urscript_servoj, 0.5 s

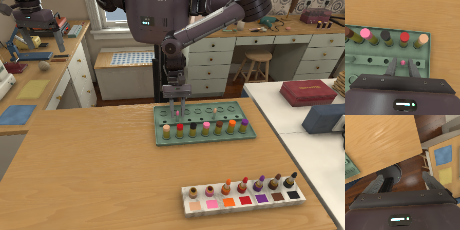R joints -16 140 24 107 -73 45 132, 445 -323 1184, 0 0 -100, 0 -100 0, 110. L joints 107 30 -126 126 -69 -31 20, 435 156 936, 46 14 -88, 29 -96 0, 31. Torso joints 771. Base. Camera 1072 242 1500, -74 -13 -66, -18 98 1
servoj([-0.2824, 2.4434, 0.4250, 1.8590, -1.2687, 0.7827, 2.3065]) # right
rq_move(0) # right
servoj([1.8697, 0.5262, -2.1952, 2.2033, -1.2069, -0.5343, 0.3541]) # left
rq_move(183) # left
set_torso([0.771])
set_base([0.000, 0.000, 0.0000])

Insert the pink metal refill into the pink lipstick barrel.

servoj([1.8703, 0.5263, -2.1946, 2.2021, -1.2074, -0.5314, 0.3527]) # left
rq_move(255) # left
set_base([0.000, 0.000, -0.0004])
